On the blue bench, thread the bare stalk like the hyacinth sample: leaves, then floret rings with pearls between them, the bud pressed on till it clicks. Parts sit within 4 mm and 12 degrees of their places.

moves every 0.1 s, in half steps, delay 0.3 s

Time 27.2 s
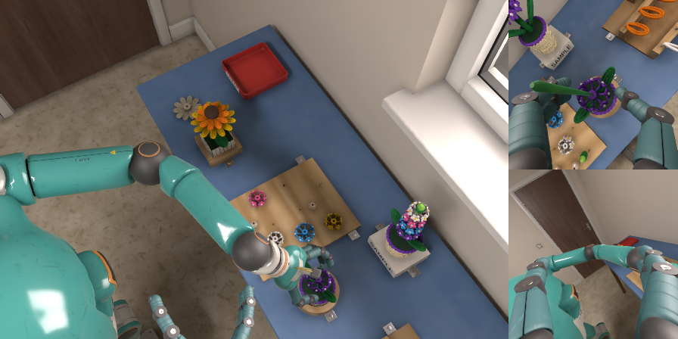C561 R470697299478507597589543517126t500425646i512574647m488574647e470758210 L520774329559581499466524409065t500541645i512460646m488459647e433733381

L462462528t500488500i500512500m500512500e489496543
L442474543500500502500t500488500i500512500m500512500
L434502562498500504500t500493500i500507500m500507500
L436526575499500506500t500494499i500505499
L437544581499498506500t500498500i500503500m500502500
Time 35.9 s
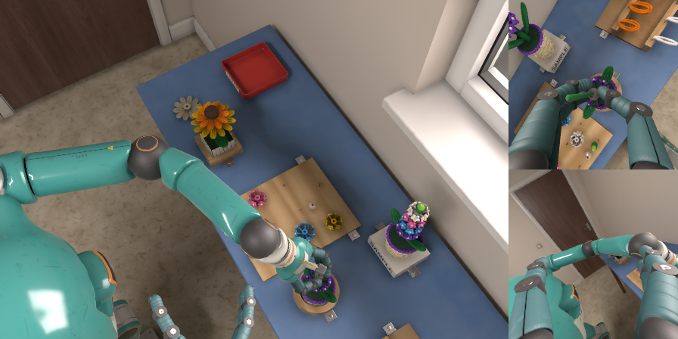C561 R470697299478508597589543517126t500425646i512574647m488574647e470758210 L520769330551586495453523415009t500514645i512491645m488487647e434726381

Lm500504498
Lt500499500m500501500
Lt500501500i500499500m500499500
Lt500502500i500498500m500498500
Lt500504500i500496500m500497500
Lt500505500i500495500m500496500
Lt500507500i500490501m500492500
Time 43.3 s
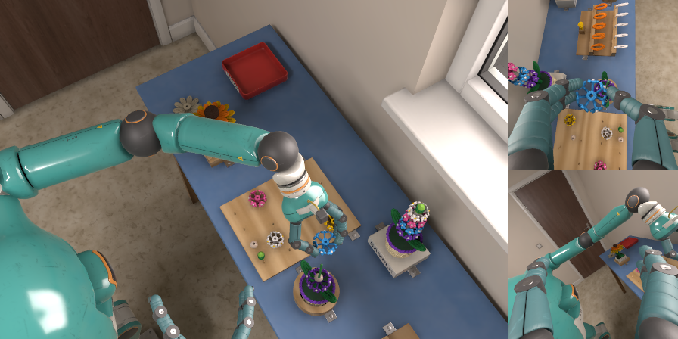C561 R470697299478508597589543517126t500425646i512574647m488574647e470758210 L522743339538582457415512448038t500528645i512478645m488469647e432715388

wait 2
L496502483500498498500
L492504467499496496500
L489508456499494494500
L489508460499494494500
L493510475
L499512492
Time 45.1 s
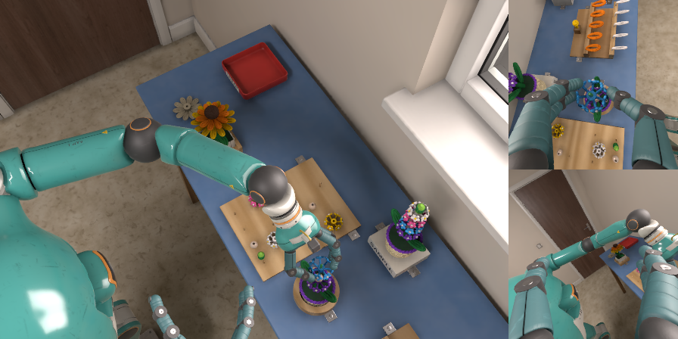C561 R470697299478508597589543517126t500425646i512574647m488574647e470758210 L520756330543580458418515445038t500528645i512478645m488469647e431725390

L500522500
Lt500491498i500502499
Lt500493499i500501500m500513497
Lt500494499m500512497
Lt500495499m500510498
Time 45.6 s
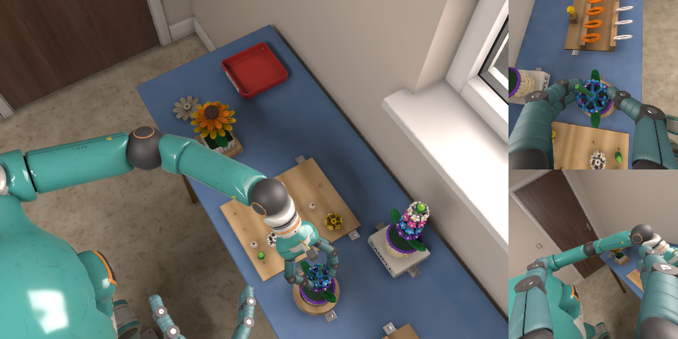C561 R470697299478508597589543517126t500425646i512574647m488574647e470758210 L520767329543580458418515445038t500528645i512478645m488469647e430732390

Lt500498500m500503500
Lt500500499i500499500m500499500
Lt500502500i500497500m500497500
Lt500503500i500496500m500497500
Lt500504500i500495500m500496500
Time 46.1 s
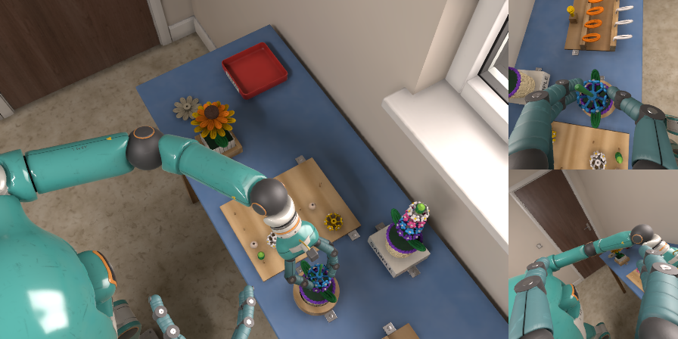C561 R470697299478508597589543517126t500425646i512574647m488574647e470758210 L520767330543580458418515445039t500529645i512478645m488469647e430732390

Lt500508500i500487501m500493500
Lt500507500i500488501m500495500
Li500490501
Lt500503500
hold
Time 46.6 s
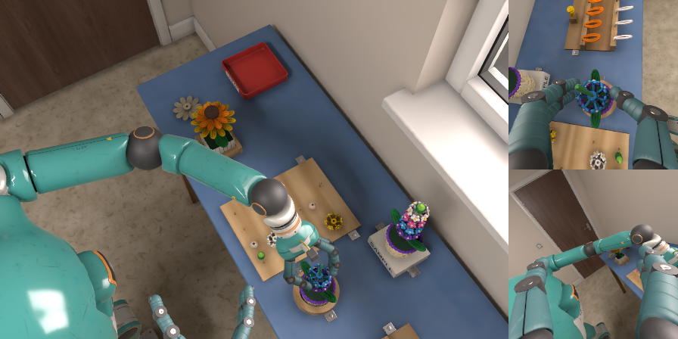C561 R470697299478508597589543517126t500425646i512574647m488574647e470758210 L520767329543580458418515445050t500534645i512471646m488464647e430732390

hold
hold
L497486506t500496500i500504500m500504499
L494472515t500488500i500512500m500512499
L483464540502498498500t500488500i500512500m500512500
L474468561502496500500t500488500i500512500m500512500
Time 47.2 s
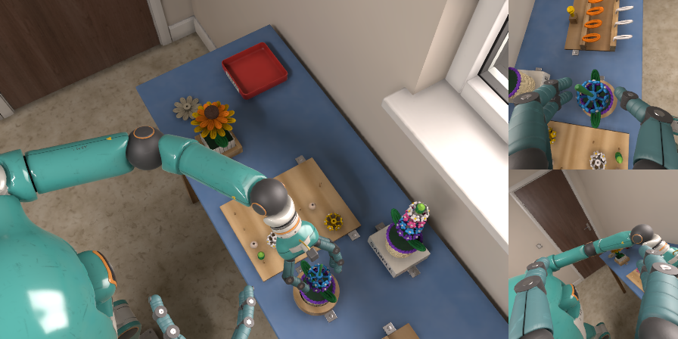C561 R470697299478508597589543517126t500425646i512574647m488574647e470758210 L520767329543580458418515445062t500540645i512462647m488461647e430732390

L479488570504486500500t500499500i500501500m500501500
L488512567506474503500t500493499i500506499m500505499
L494536566508468503500t500497500i500504500m500503500
L500552568508470503500t500495500i500505500m500505500
L505566571506476503500m500504500
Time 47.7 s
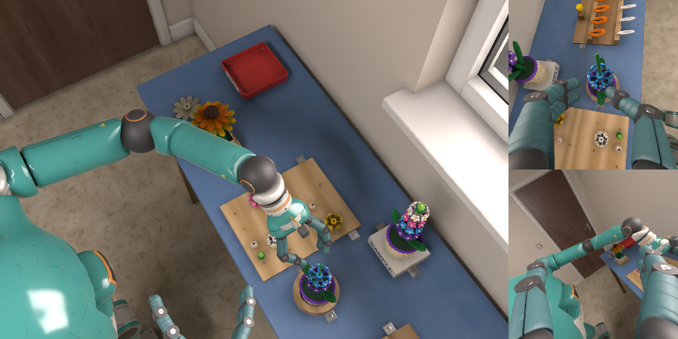C561 R470697299478508597589543517126t500425646i512574647m488574647e470758210 L516761341545580461421516441035t500526645i512475647m488474647e426729400

L511574572504482502500t500493498i500506499m500505499
L517570577504482502500t500499500i500501500m500502500
L518562581504480502500t500495499i500504499m500504499
L520552581506478501500t500502501i500498500m500500501
L521544575506480501500
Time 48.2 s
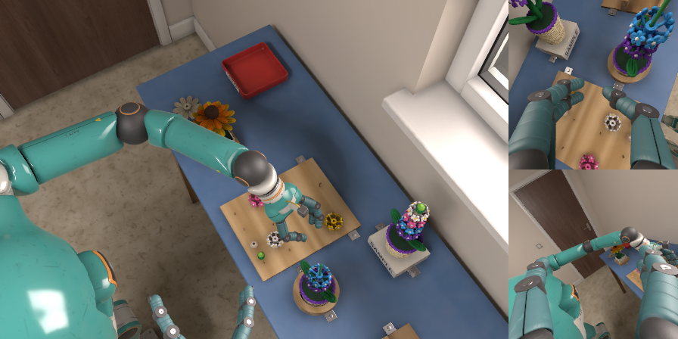C561 R470697299478508597589543517126t500425646i512574647m488574647e470758210 L516775360551583477437518425024t500521645i512480646m488479646e420734407

L515530556504484500500t500503501
L510518535502490500500m500499500
L506508517
L501504506502498500500
hold
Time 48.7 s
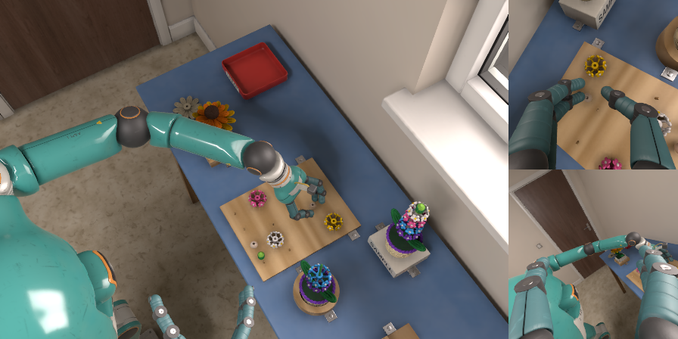C561 R470697299478508597589543517126t500425646i512574647m488574647e470758210 L521788380552585490451520415023t500520645i512480646m488480647e419738408

hold
hold
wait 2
L500510502498500500500
L499524506
L499532506
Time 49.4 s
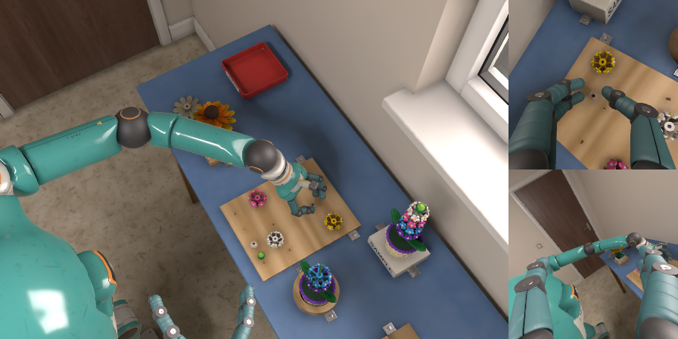C561 R470697299478508597589543517126t500425646i512574647m488574647e470758210 L521790383552585492453521415024t500521645i512480646m488480647e419738408

L501532504
L500530502
L500524502
L500514502
hold
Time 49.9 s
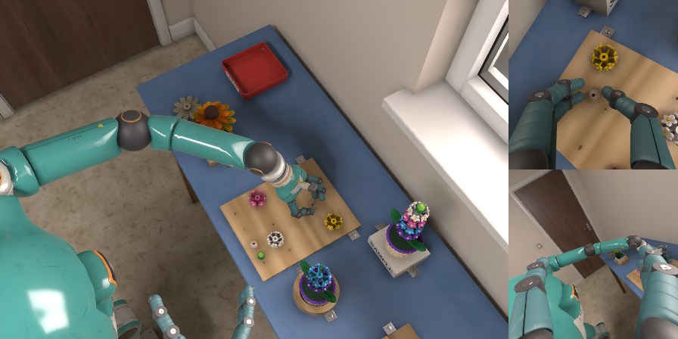C561 R470697299478508597589543517126t500425646i512574647m488574647e470758210 L521795384552585491453520414024t500521645i512480646m488480647e418741407

hold
Lt500495500i500504500m500505500
hold
Li500504500m500505500
Lt500496500i500504500m500505500
Li500504500
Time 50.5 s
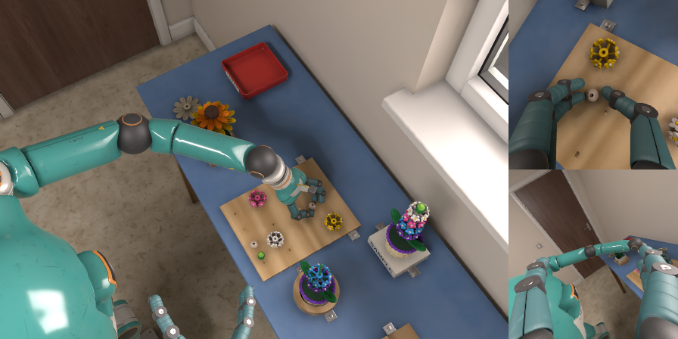C561 R470697299478508597589543517126t500425646i512574647m488574647e470758210 L521798384553585491453520414022t500520645i512480646m488480647e418743406

Lt500501500i500501500m500501500
Lt500497499i500501500m500503499
Lt500494498i500502499m500506498
Lt500492497i500504498m500507497
hold
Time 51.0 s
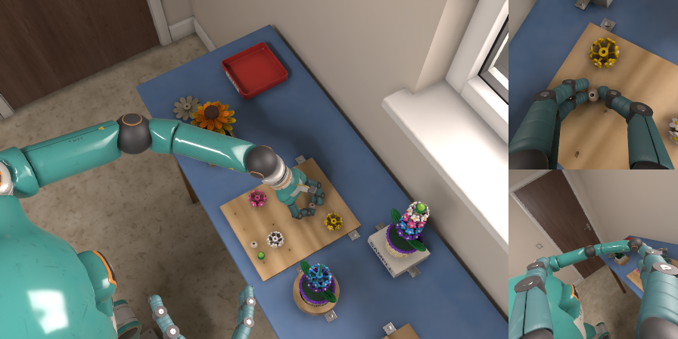C561 R470697299478507597589543517126t500425646i512574647m488574647e470758210 L521799384553585491453520414013t500515646i512486646m488485647e418743406

Lt500495499i500502500m500507498
Lt500498500i500499501m500505499
L500490500
L500474500t500498499
L501452490e504484502
